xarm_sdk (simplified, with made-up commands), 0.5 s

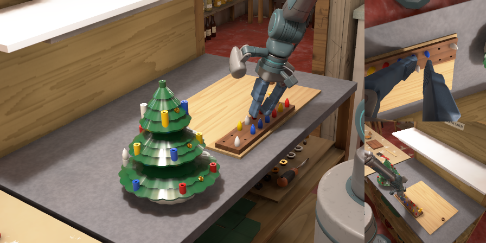R 440 -10 82, 23 20 -95, 24 94 26, 20. Camera -447 891 690, 72 -53 -45, -61 -79 -6
arm.set_servo_cartesian([439.9, -9.8, 82.5, 165.0, 9.5, 162.9])
arm.set_gripper_position(191)

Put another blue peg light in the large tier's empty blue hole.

arm.set_servo_cartesian([437.8, -25.2, 72.9, 165.5, 9.7, 160.0])
